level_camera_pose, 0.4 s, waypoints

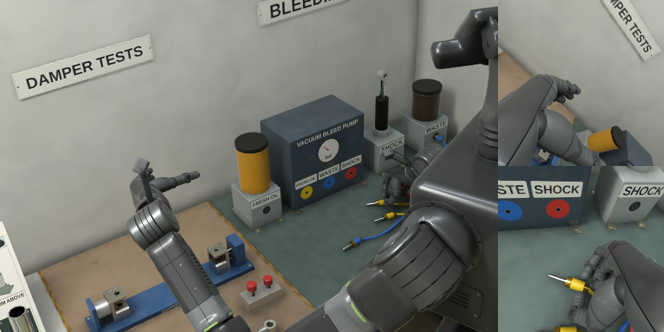R 283 1109 1476, -42 90 -11, 1 12 99, 9, tips 17 30 106, 18 64 108, 6 43 74, -10 40 66, -22 39 60. L -222 737 1120, 49 17 86, 87 -21 -45, 96, tips 15 12 123, 21 -106 124, 4 -106 125, -13 -107 122, -28 -104 102. Base. Camera 1124, -5 54 84, 100 8 0
R571777619458590489501512599009t500500500i500500500m500500500r500500500l500500500 L445684530549517586587479455096t500500500i500500500m500500500r500500500l500500500 B500500500

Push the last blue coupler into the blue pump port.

R570781619459590489500512599009
